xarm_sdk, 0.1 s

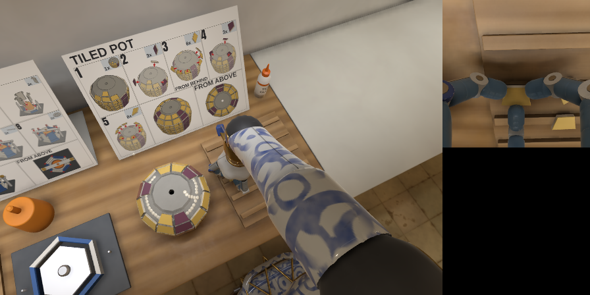R 525 81 25, 0 -1 -100, -51 -86 1, 22, tips 0 -19 133, 17 9 133, -16 9 133. Base. Camera 357 241 713, 34 -22 -91, -44 -90 5
arm.set_servo_cartesian([525.4, 81.5, 25.4, 179.6, -0.5, -30.4])
arm.set_gripper_position(132)
arm.move_thumb(0.0, -19.4, 132.6)
arm.move_index(16.7, 9.1, 132.7)
arm.move_middle(-16.3, 9.4, 132.7)
base.move(0.0, 0.0, 0.0)

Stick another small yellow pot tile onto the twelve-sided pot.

arm.set_servo_cartesian([522.7, 88.1, 60.2, 183.5, -1.2, -23.9])
arm.set_gripper_position(43)
arm.move_thumb(0.0, -16.4, 130.6)
arm.move_index(11.7, 7.1, 129.7)
arm.move_middle(-11.3, 6.4, 129.7)
base.move(0.0, -0.2, 0.0)
